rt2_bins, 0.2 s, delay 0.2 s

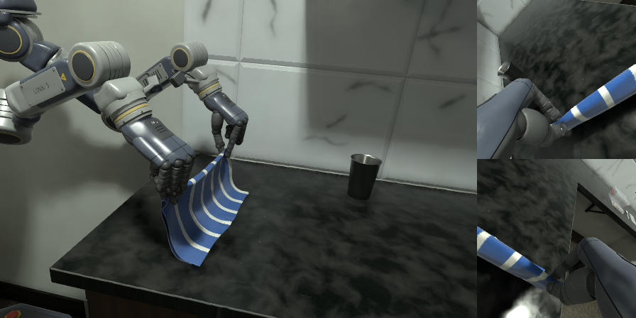R 601 -54 950, 1 1 -100, 99 -15 0, 0, tips 15 37 125, 17 50 125, 6 45 63, -10 43 56, -22 42 51. L 635 202 950, 0 0 -100, -99 15 0, 0, tips 15 -36 125, 17 -50 125, 6 -45 63, -10 -43 56, -22 -42 51. Camera 794 -523 1219, -17 92 -36, 98 20 7

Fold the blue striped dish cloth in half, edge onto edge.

0 109 131 107 128 128 128 254 128 128 128 128 128 128 128 128 128 128 128 128 128 128 128 109 131 107 128 128 128 255 128 128 128 128 128 128 128 128 128 128 128 128 128 128 128
